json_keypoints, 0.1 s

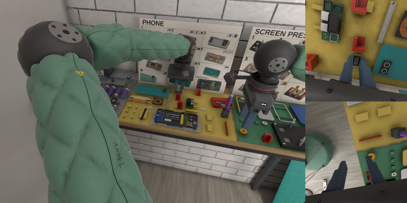R 661 167 103, 0 0 -100, 100 2 0, 40. L 885 399 22, 0 0 -100, -3 100 0, 14. Camera 190 362 488, 77 17 -62, 24 -97 3
{"right": {"points": [661.0, 167.5, 222.8, 631.0, 166.6, 102.8, 690.9, 167.9, 102.8]}, "left": {"points": [884.7, 399.1, 142.1, 884.3, 415.5, 22.0, 885.2, 381.8, 22.2]}}

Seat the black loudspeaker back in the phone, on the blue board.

{"right": {"points": [661.0, 167.3, 222.9, 630.9, 166.3, 103.0, 690.8, 167.7, 102.9]}, "left": {"points": [884.5, 398.2, 144.5, 884.2, 412.8, 24.5, 885.0, 382.9, 24.6]}}
